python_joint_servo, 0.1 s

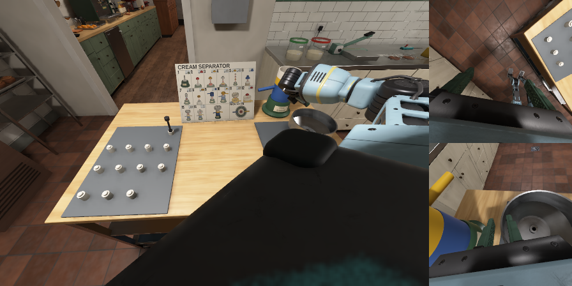R joints 79 88 -71 82 -137 90 106, 334 -795 983, -22 -72 -66, -96 29 0, 26. L joints 141 62 -103 92 105 -104 30, 472 410 1160, 0 0 -100, 0 -100 0, 110. Torso joints 460. Base. Head -40 48. Camera 141 -51 1375, 51 -43 -74, -64 -77 0
right.servo_j([1.371, 1.532, -1.237, 1.430, -2.391, 1.574, 1.854])
right.gripper.move(0.026)
left.servo_j([2.460, 1.091, -1.792, 1.612, 1.830, -1.822, 0.526])
left.gripper.move(0.110)
torso.move(0.460)
base.move(0.000, 0.000, 0.000)
head.move(-0.698, 0.836)

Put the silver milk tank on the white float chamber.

right.servo_j([1.362, 1.529, -1.242, 1.425, -2.388, 1.561, 1.862])
